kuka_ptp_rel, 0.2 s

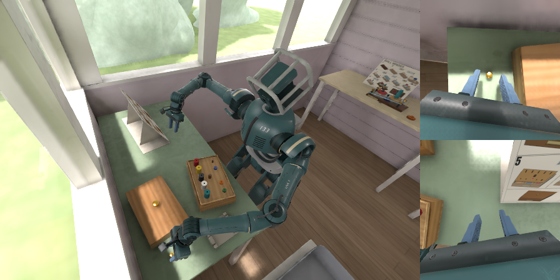R joints 102 82 -98 116 -90 81 17, 412 -372 154, 20 6 -98, 29 -96 0, 40. L joints 80 30 -85 55 -102 63 14, 683 239 65, 38 -9 -92, -22 -98 1, 44. Torso joints 377. Base. Camera 723 483 949, -41 -58 -70, -86 51 8

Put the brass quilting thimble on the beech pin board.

R: PTP_REL {A1 0.01, A2 0.08, A3 0.00, A4 0.06, A5 0.00, A6 -0.01, A7 -0.01}
L: PTP_REL {A1 -1.75, A2 -0.74, A3 -0.27, A4 -1.38, A5 -0.43, A6 -1.98, A7 -0.41}
L: GRIP(33.8)
